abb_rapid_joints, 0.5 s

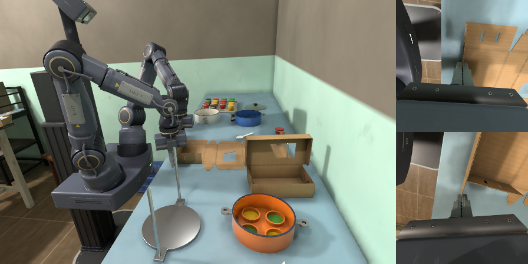R joints -26 13 -10 118 -21 57 99, 361 -156 31, 1 0 -100, 94 34 1, 0. L joints -16 26 24 110 -30 62 -33, 356 35 35, 0 0 -100, 100 -1 0, 1. Torso joints 352. Base. Camera 575 -883 457, -14 92 -38, 99 13 -6
T_ROB_R: MoveAbsJ [-26.4,13.1,-9.8,117.6,-20.7,56.7,99.4], vmax, fine, tool0;
T_ROB_R: g_MoveTo 0.5;
T_ROB_L: MoveAbsJ [-15.8,26.3,24.4,110.2,-29.7,62.5,-33.3], vmax, fine, tool0;
T_ROB_L: g_MoveTo 0.8;
Set_torso [352.4];
Set_base [0.0,0.0,0.0];

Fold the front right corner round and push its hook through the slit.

T_ROB_R: MoveAbsJ [-19.4,15.2,-0.3,115.8,-22.9,57.4,37.5], vmax, fine, tool0;
T_ROB_R: g_MoveTo 0.4;
T_ROB_L: MoveAbsJ [-15.8,26.4,24.4,110.2,-29.7,62.5,-33.3], vmax, fine, tool0;
T_ROB_L: g_MoveTo 0.1;
